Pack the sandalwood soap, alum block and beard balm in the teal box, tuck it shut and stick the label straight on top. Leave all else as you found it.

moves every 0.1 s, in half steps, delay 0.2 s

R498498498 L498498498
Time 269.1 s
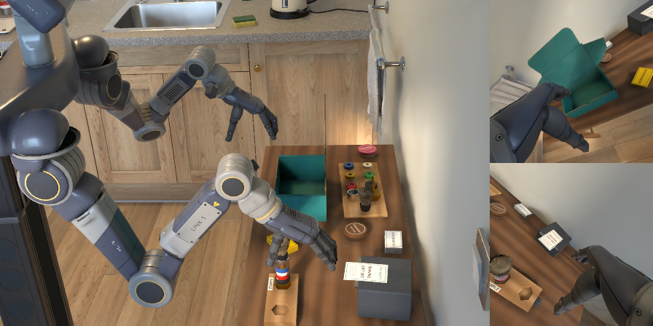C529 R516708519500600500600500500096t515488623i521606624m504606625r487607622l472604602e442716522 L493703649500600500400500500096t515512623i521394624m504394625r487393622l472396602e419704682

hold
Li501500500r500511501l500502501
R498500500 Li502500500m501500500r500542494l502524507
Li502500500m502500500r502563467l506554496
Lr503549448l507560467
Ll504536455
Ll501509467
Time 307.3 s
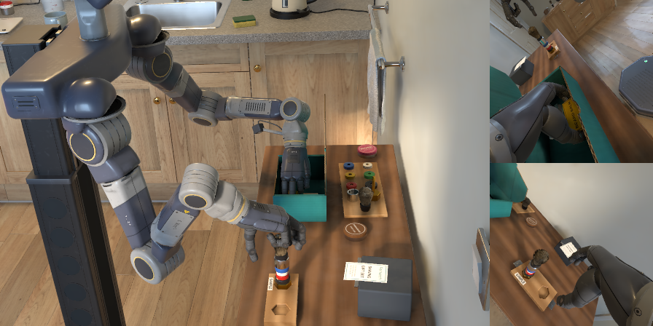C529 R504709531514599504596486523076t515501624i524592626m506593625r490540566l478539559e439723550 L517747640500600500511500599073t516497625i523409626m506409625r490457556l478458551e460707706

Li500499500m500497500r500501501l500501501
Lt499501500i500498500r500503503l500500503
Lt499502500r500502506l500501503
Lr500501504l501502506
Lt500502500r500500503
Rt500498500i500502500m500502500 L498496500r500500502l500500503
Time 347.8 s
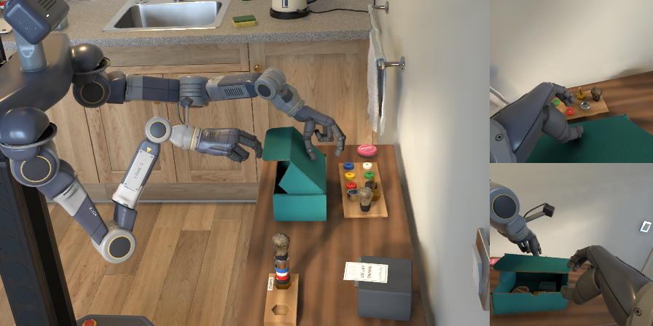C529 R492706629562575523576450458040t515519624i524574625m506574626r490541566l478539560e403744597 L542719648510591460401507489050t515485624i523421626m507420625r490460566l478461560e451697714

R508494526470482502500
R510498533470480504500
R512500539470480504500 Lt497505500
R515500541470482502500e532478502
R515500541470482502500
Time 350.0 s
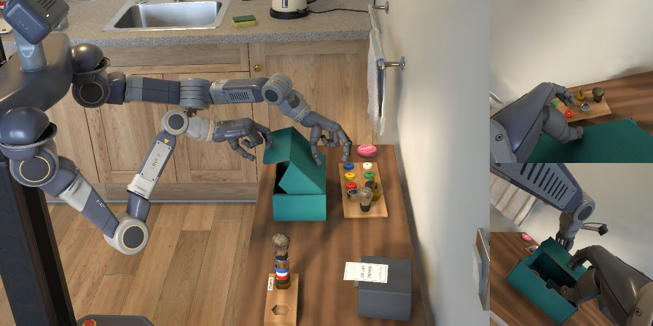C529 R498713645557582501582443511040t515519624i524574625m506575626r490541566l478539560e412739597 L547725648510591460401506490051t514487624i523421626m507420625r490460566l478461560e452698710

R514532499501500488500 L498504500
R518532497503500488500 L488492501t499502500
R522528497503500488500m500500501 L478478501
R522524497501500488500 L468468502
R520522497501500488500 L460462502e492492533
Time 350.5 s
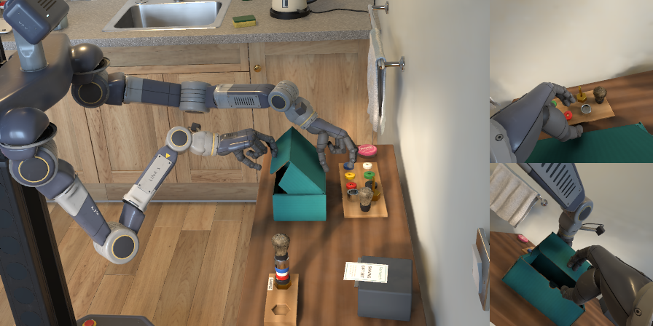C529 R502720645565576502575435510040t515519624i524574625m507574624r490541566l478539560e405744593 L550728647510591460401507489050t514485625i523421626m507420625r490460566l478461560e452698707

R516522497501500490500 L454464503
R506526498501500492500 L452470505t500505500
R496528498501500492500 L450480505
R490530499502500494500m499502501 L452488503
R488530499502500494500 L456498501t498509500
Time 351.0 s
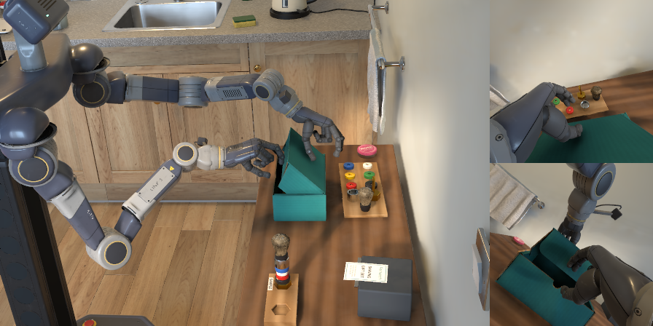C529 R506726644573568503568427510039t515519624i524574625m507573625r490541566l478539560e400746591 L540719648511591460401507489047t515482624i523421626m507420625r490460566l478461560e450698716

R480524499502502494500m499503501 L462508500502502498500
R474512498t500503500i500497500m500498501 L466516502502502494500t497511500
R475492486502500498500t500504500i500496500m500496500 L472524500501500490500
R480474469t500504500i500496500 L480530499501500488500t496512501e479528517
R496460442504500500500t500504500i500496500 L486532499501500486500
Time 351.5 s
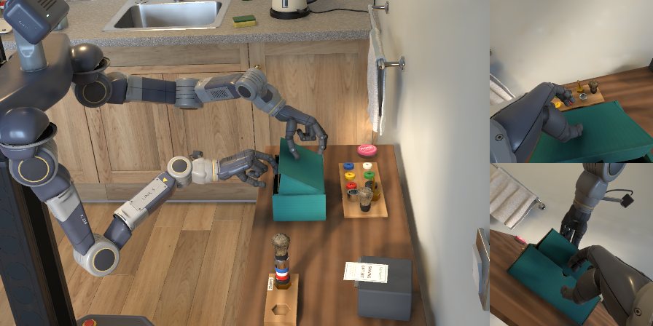C529 R502733645576564503564424509037t515520624i524574625m506570625r490541566l478539560e392749590 L529719650513591460401510490047t517482624i523421626m507420625r490460566l478461560e446702722

R513452421506498500500t500503500 L490530499503500488500t497509500
R522448410506498500500t500506499m500497500r500500499l501500499 L492528499501502490500
R522446408504498502500t501516496i499494499m500491498r500500497l501500497 L494522498501502492500t498504500
R522446408504500502500t500500501i500500501m500500501r500499500l501500500 L496516498t498502500
R522448408506500500500i500501501r500500501l500500501 L498510498t498500500
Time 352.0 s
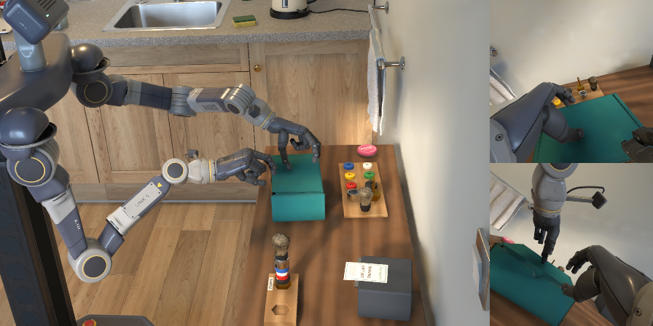C529 R502723629577564507563423507026t515526624i524568625m506567625r490541566l479539560e390750586 L526726650523589461403521490056t514491625i523421626m507420625r490460566l478461560e440710725

R524454408506498500500t499492502r500500502 Lt498500500
R528462408506498500500 Lt498500500
R532474406506498502500 Lt498499500
R534486402e523482450 L502508500
R534492400504500500500 L502504500t498498499
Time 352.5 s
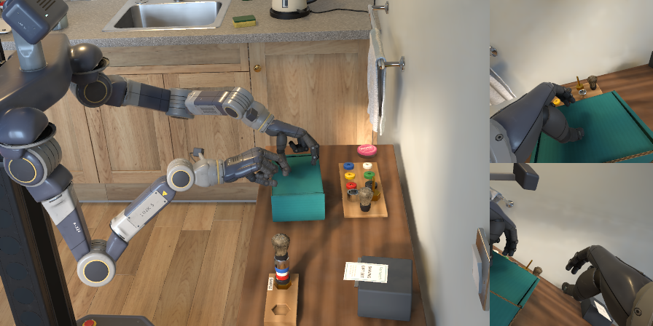C529 R509710604576564511564423504025t515526625i523567626m506567626r490540566l479539559e397747579 L525727650524589461403522490054t515490625i523421626m507420625r490460566l478461560e440711726

R536494400506500500500 L502502498t498497499
R536496402506498500500
R536494402504498500500 L502500500t499496500
R534494402504500502500 Lt499496500
R534494402506500502500 L500500502
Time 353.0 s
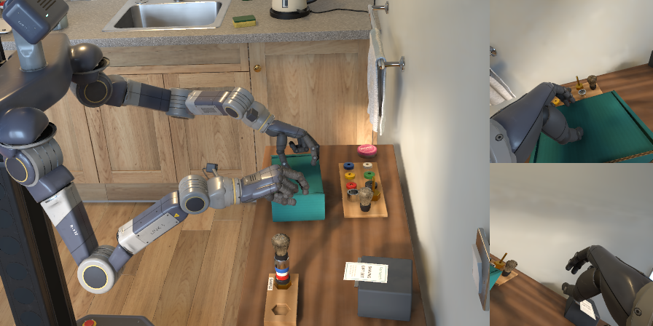C529 R519707577576564514564424501026t515526624i523567626m506567626r490540566l479539559e402742565 L526727649524589462403522490053t514488624i523421626m507420625r490460566l478461560e440711725

R534496404506498500500 Lt500497500
R530502408506498498500
R521524421510498493500 L500500500500500498500
R512548433513498487500
R503570452517496481500
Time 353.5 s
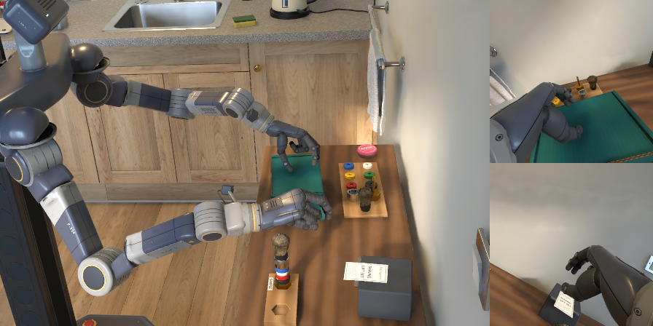C529 R529707550575564519565424499026t515526624i523567626m506567626r490540566l479539559e408733552 L526727650524589462403522490049t514485624i523421626m507420625r490460566l478461560e439711726

R496582464519496479500 Lt500500501
R493566480515496483500
R495540488509498487500
R498516496 L498500500t501501500
R498504500
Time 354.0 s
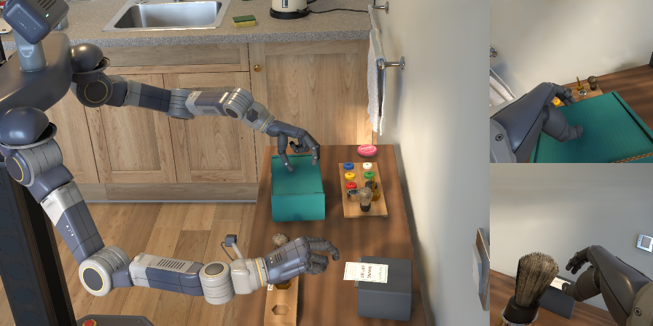C529 R531723538582550529555417489026t515526624i523567626m506567626r490540566l479539559e407736557 L526727650525589462403523490049t514484624i523421626m507420625r490460566l478461560e439711726

hold
R498498500500500500500
Rt500502500i500499500m500499500 Lt500502500
R504504502i500498500 L498500500
R510514503t500504500i500496500m500497500
R522524505500498500500t500505499i500497499m500497499r500500499 Lt501502500
R530528506t500502500i500498500m500498500r499500500
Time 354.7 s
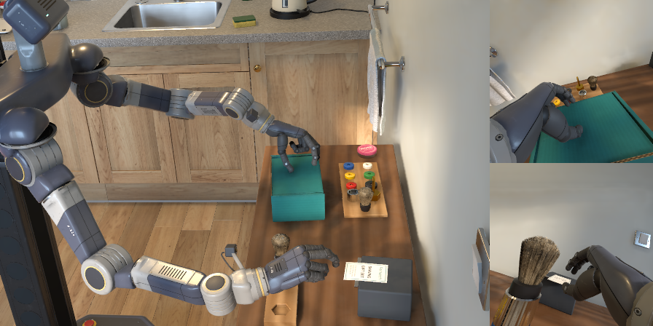C529 R531727537583546531551415487024t515527624i523566626m506566626r490540566l479539559e408736558 L526727650525589462403523490049t515485624i523421626m507420625r490460566l478461560e439711726

R535520510r499500500 Lt500502500
R535510512 Lt500502500
R525502508
R514500505r501500500
Lt500502500
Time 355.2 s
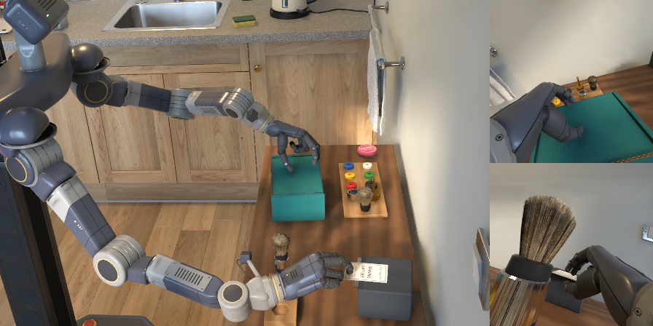C529 R539733539583546532551415488018t515530624i523563626m506564626r489540566l479539559e417730559 L526727650525589462403523490050t515485624i523421626m507420625r490460566l478461560e439711726

hold
hold
Rt500504500i500495500m500495500
Rt500505500i500494500 Lt499502500
R498498502t500505500i500493500m500494500
Rt500505500i500493500m500494500
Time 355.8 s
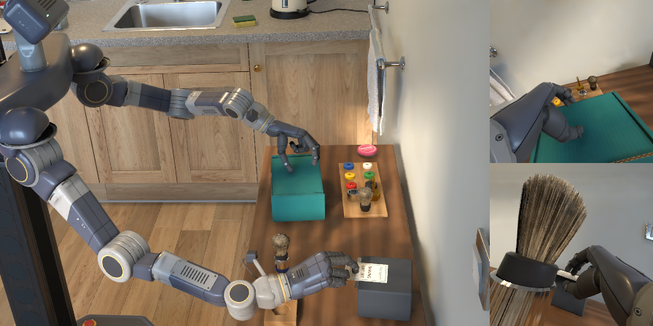C529 R542733540583546532551415488016t515531624i524562626m506562626r490540566l479539559e418728559 L526727650525589462403523490050t515486624i523421626m507420625r490460566l478461560e439711726

Rt500505500i500493500m500497500
Rt500505500m500500499
Lt499502500
Rt500504499i499496499m500494498
Rt501508497i499494498m500492498r500500498l500500498
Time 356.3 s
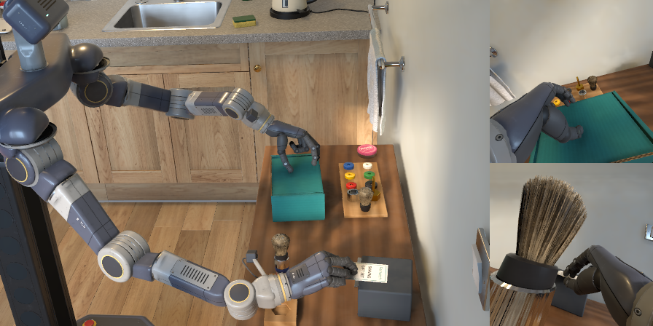C529 R542733540583546532551415488002t515538625i524552626m506558626r490540566l479539559e419728559 L526727649525589462403523490050t515486624i523421626m507420625r490460566l478461560e439711726

Rt501511496i498493497m500491497r500500497
Rl501500497
Rt501511496r500500497
Rr500500497l501501498
Rr500500497l500500498
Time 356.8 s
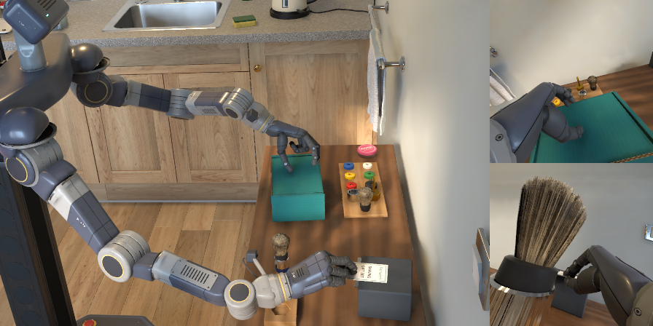C529 R542733540583545532551415488000t515539624i523550625m507555626r490540563l479539557e419728559 L526727650525589462403523490051t515486624i523421626m507420625r490460566l478461560e439711726

Rt502511496r500500497l500500498
L498498500
R498496500m499494497r499501497l500501498 L498488502
R498488500 L498478502502504500500
R500470500 L500472506506512500500t500499500
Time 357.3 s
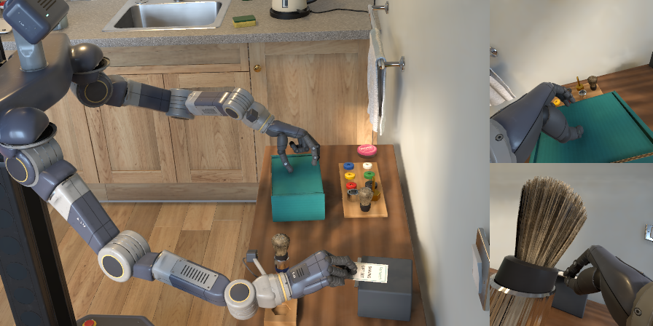C529 R542732540583545532551415488000t515539624i523549625m507555626r491540559l479540554e419728559 L526727650525589462403523490051t515486624i523421626m507420625r490460566l478461560e439711726

R502452500t502511496i499497498m500498499r500501499l500501498 L501472512510518501500
R502434502t502510497m500500501 L501478518512524503500e509460517
R499424508500498502500t502507497i500499499r500502499e497490478 L501488520516530503500
R492418525502496506500m500499499e488494471 L501494520518534503500
R483420541503496510500 L501494520516532503500
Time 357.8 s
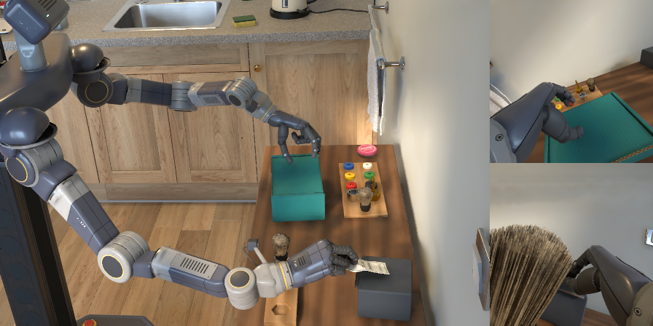C529 R543723540583546532551415488000t515540624i523548625m506553625r490541557l478541551e419728558 L526722652519592465402521504051t515486624i523421626m507420625r490460566l478461560e441704728

R474434560503494510500t502508498i500501500m500498499 L501494520516532503500
R468448572502492506500 L501494520518532503500
R463470584502492502500t502510497i500499500m500497499 L501494518518534503500
R462488595502494500500t503510496 L501496518516534503500
R460498599500494500500t502507498i500499499m500498499 L501496518516532503500
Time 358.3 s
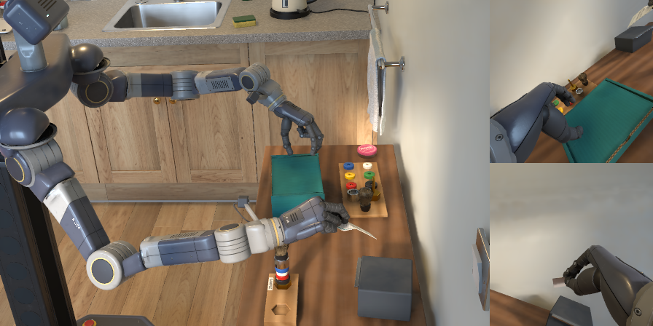C529 R538705552578551536558419489000t514540624i523548625m506554625r490543556l478542551e413728551 L527721658507597477408515537051t515486624i523421626m507420625r490460566l478461560e443697730

R460498599500494498500t502507498i499497499m500497499 L501496518518532503500
R460498599500492498500t502508497i499496498 L501494518518532503500
R460500599500492498500t502507498i499499499m500498499 L499496518518532503500
R462502599500494496500i499498499 L499496518516532503500
R466504600500494496500i499497499 L499496514514530501500
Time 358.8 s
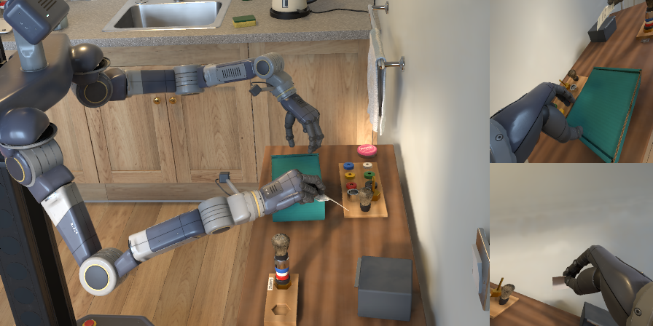C529 R528704578576550540558419493000t515541624i524549625m507554625r490543556l478542551e406737557 L527720663498600492424504565051t515486624i523421626m507420625r490460566l478461560e447691726

R472510602500494494500t501505498i499495498l500500501 L499496512512522501500
R478516602499496490500 L499496508508512501500
R482520601499496488500 L498498504504506500500
R484522601499496488500
R486522601501496488500
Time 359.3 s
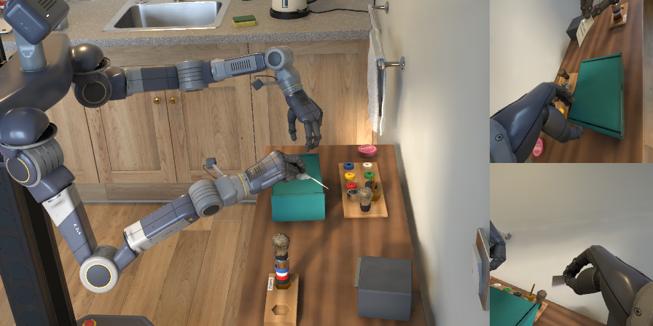C529 R520706606577546544553416496000t515541623i524550625m507554625r490543556l478542551e401744569 L528719667496600505440494580051t515486624i523421626m507420625r490460566l478461560e450687721

R486522601501496488500 L498498498
R486520597499496490500
R486520589499496490500
R488514567500498492500
R493508541500500494500
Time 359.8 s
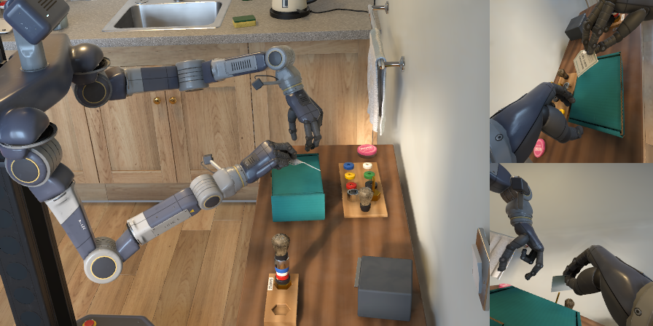C529 R517711631580539546545411497000t515541623i524550625m507554625r490543556l478542551e399747583 L528719667496600506441493581051t515486624i523421626m507420625r490460566l478461560e450687721

R495502518
R496500504
hold
R498498498
hold
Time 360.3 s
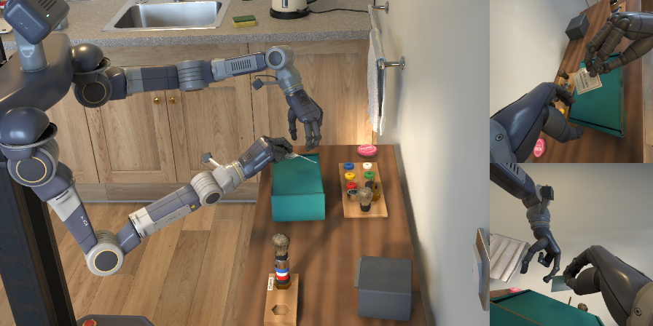C529 R515714644581535547540408498000t515541623i524550625m507554625r490543556l478542551e398748589 L528719667496600506441493581051t515486624i523421626m507420625r490460566l478461560e450687721

hold
hold
L496498498
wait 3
R498498500504502500500
R498498500508506501500
R498502500514512501500
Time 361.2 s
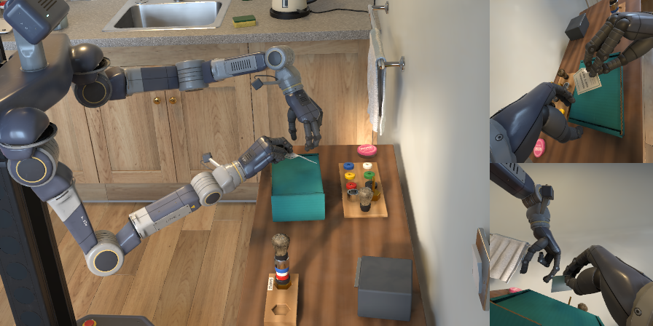C529 R515714644581535547540408498000t515541623i524550625m507554625r490543556l478542551e398748589 L527719667496600506441493581051t515486624i523421626m507420625r490460566l478461560e450687721

R496504500518516501500
R496506500520518503500
R498506498524522504500
R498508498526524504500t502505499i499497499m499497499
R498510500526524504500t503506498i498496499
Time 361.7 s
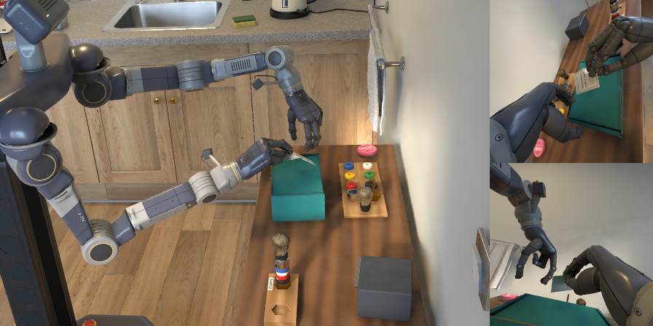C529 R515715644585530543540410484000t515541623i524550625m507554625r490543556l478542551e391748604 L527719667496600506441493581051t515486624i523421626m507420625r490460566l478461560e450687721

R498508498522520503500e491484543
R498504498514514501500t502506498i498495498l501500500e497490522
R498502496508508501500t502505498m500499499
R498500498
Ri499496498
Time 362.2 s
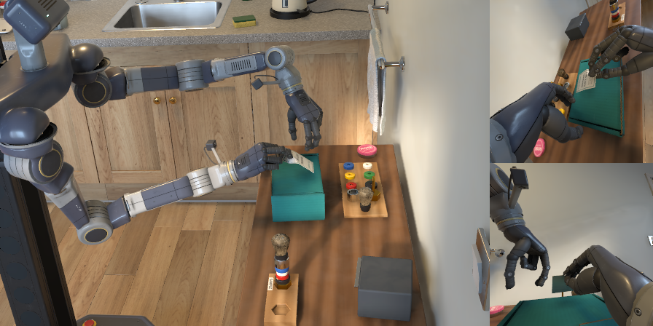C529 R516717644592524531537418456000t516541623i523550626m506553625r490543556l478542551e386744618 L527719668496600505441493581051t515486624i523421626m507420625r490460566l478461560e450687721

hold
hold
R498502498502500500500 L493502490e502498498
R496508498504500502500 L489504481e502498498
R494516498506500504500 L484508465e500504496
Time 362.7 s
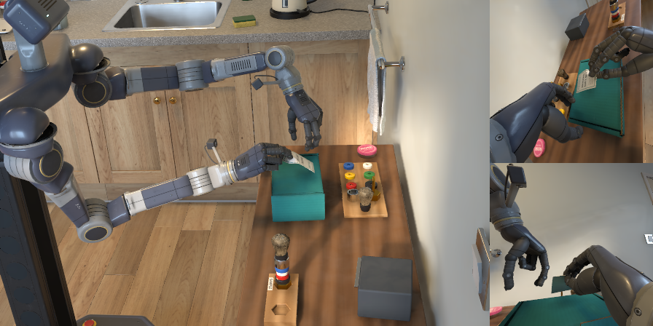C529 R516717644592525531537419455000t516541623i524550625m506554625r490543556l478542551e386743619 L527719667496600505441493581051t515486624i523421626m507420625r490460566l478461560e450687721

R492522500508498507500 L479514453
R492528499509496511500t501504499 L477518447
R494526498507494514500 L479518447
R496518498505496512500 L481520459
R496510498504498508500 L486524473
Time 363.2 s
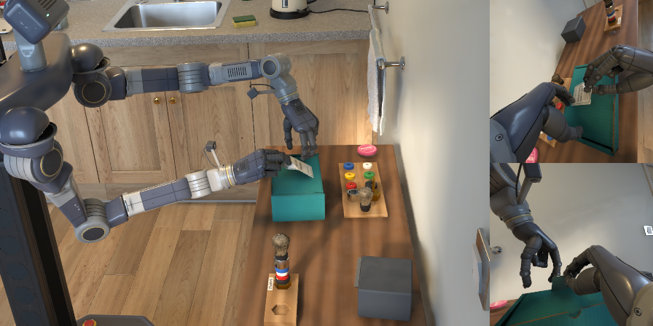C529 R515722644590528534542424450000t516541623i524550625m506554625r490543556l478542551e384743620 L523722658496600506441493581051t515486624i523421626m507420625r490460566l478461560e450688720

R496504498502498504500 L493524488
L496522496
Rt501506498i499495498m500499500 L498518500
Rt501504499i499496499 L498520502
Rt500501500i500499500m501500500 L498520502i501498500
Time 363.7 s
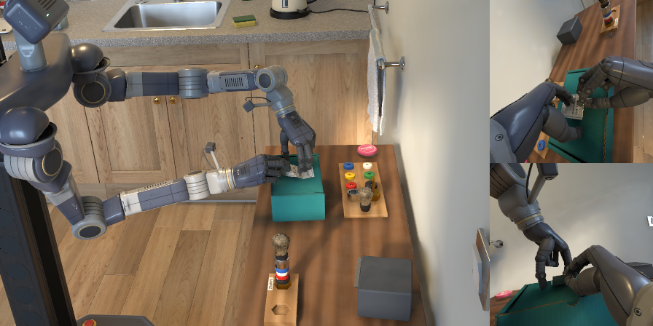C529 R514726644587533537548428450000t515541623i524550625m506553625r490543556l478542551e382742622 L521728652497600505441494581050t515486624i523422625m507420625r490460566l478461560e450692718

Rt500499500i500501500m500501500 Li501497500
Rt501499500i500502500m500503500 Li501496501
R498498498t501498500i500503500m499504500 Li501495501
Rt501497499i500504499m500505500
Rt501494500i500509500m500505500r500499502l500499501 Li500494501
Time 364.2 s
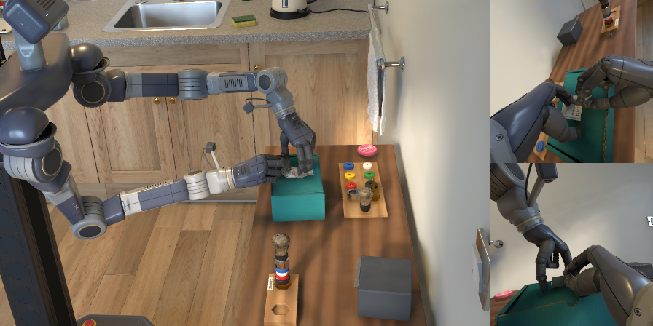C529 R514726644587533537548428450000t514538624i524552626m506554625r490543556l478542551e383742622 L521728651497600503441496581049t515486624i524424624m507420625r490460566l478461560e450693718

Rt501493500i500507500r500498506l501498506 Li500493502
Rt500497500r500499504
Rl500499502 Li500493501
Rt500501501r500500502l500500502
Li500492500m499501501
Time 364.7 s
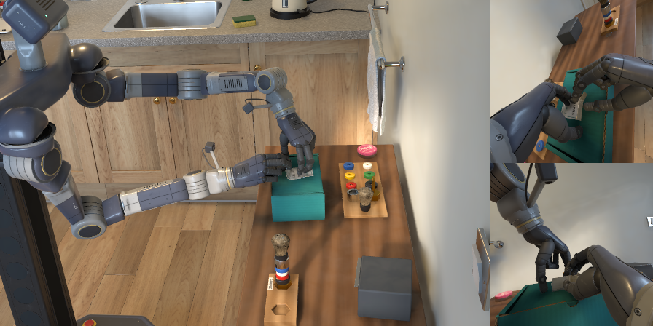C529 R514725644587532537548428450014t515532624i524561625m506561625r490541561l479540556e382742622 L521729652498600504441495581050t515486624i524423626m507420625r490460566l478461560e450693718

R496500498m501500500r500500502l501499502
R492500499r500500502l500500502 Li500492500
R488500499r500500502 Lm500501501
R488500499m500498500r500500502l500500501
R486500501r500499501
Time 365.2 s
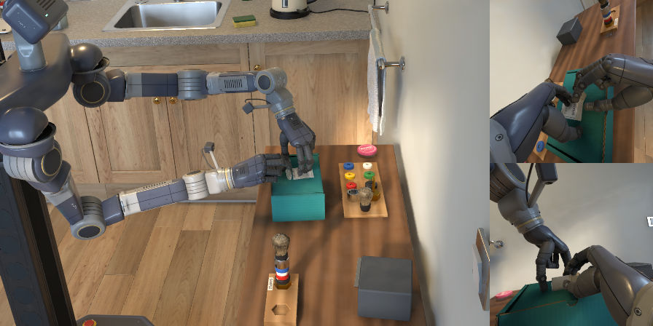C529 R513725644587532537548428450015t515533625i524561625m507563626r490541564l479539559e382743622 L521729651498600504441495581051t515486624i523420626m506421625r490460566l478461560e450693718

R486500499m499496499r500499501
R488500499 Li501496500
R486500499m499495498 Li501497500
R484500499
R482496499498500498500m500499500 Lm500500501
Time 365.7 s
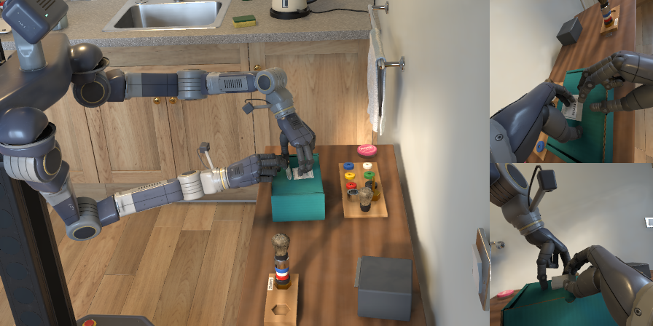C529 R510725644587532537548428450016t515533625i524561625m507565627r490540566l479539560e379743622 L521729651498600504441496581052t515486624i524419625m506421625r490460566l478461560e450693718

R480496497496502496500t500497499i500503500m500505500 Li500498500
R476496496489504491500t500495499i500505500m500507500 Li500499500
R472496494483504485500t500495500
R471496492479506481500 Lm500499501
R473496490479506481500 Li500500501
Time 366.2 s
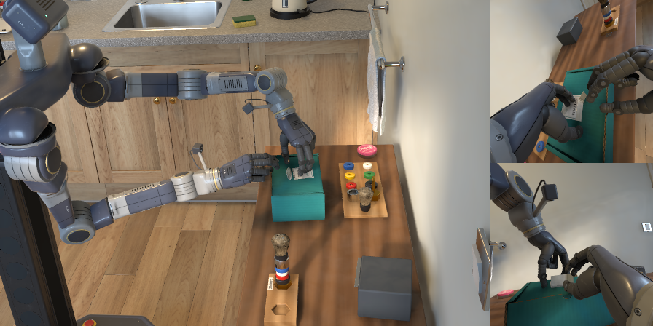C529 R505725644589531534545424452019t515530624i524564625m506564625r490540566l479539560e374745619 L521729651498600504441496581052t515486624i524418625m506421625r490460566l478461560e450693718

R480496493485504485500
R488496495491502491500 Li500501500
R494500498 Li500501500
R498500498498500498500
Li500502500m500498501
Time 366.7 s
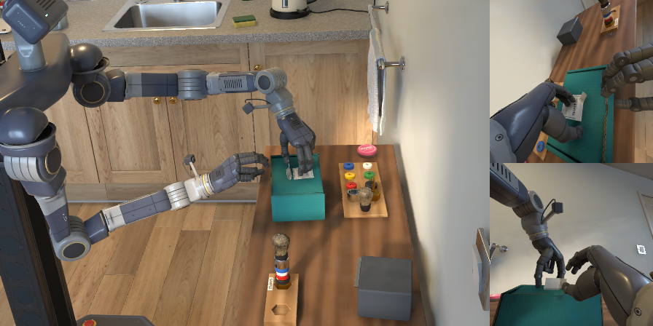C529 R499724642594523526531412463024t515527625i524566625m506566625r490540566l479539560e373749608 L521729651498600504441496581051t515486624i524419626m506421625r490460566l478461560e450693718

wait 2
Lm500497501
R500500500 Li500503500
hold
R500500500
Li500504500
Lm500496502
hold
R500504494 L496510504i500505500
R499510486 L496504504
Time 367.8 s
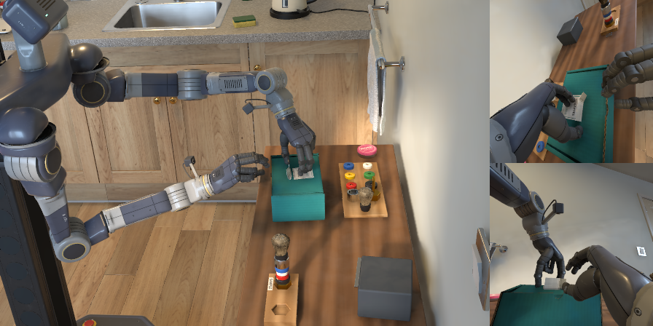C529 R499724642594522526531412464024t515527625i524566625m506566625r490540566l479539560e373749608 L521729651498600504441496581051t515486624i524419626m506422625r490460566l478461560e450693718

R500518474 L502498504i500500499
R504528462 L508490501i500498500m501497501
R507532459 L512490501i500497500
R512526465 L512498501m500500499
R511516477 L508506501m499502499
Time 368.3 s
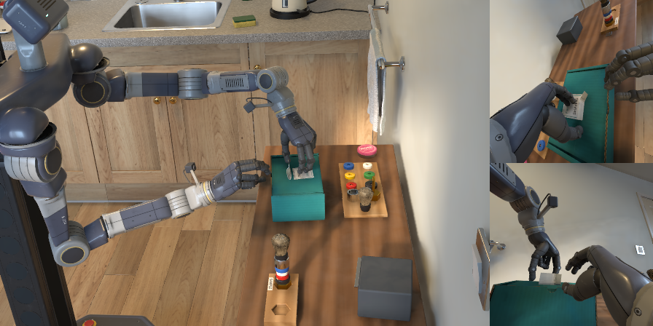C529 R500728637594522526531412464024t515527625i524566625m506566625r490540566l479539560e373750604 L522728652497600505441494581051t515486624i524423625m507418627r490460566l478461560e451692717

R507508490 L502508500m499503499
R504502494 L496506500e500496502
R502500498 L490506501
L480506501
L470506502
